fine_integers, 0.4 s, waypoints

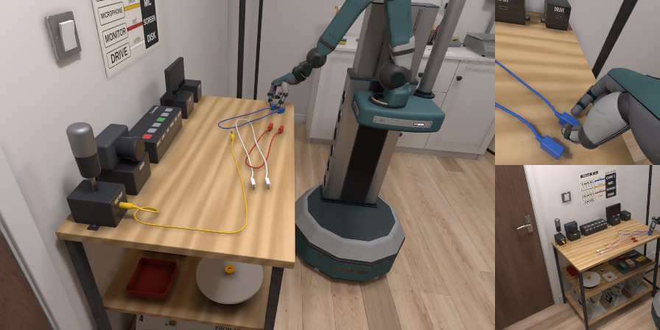R 59 -429 22, 37 -18 -91, -57 -82 -7, 7, tips 15 32 123, 16 63 124, 6 44 72. Base. Camera 1284 -403 525, -83 -8 -55, -13 99 5
5919,-42937,2220,28715,-9247,6370,704,1532,3155,12305,1584,6345,12381,629,4373,7232,0,0,0

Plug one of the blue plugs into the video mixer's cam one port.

5990,-43003,1422,28666,-9193,6388,1453,1489,2546,12445,1524,6843,12528,631,4373,7292,-16,0,-2
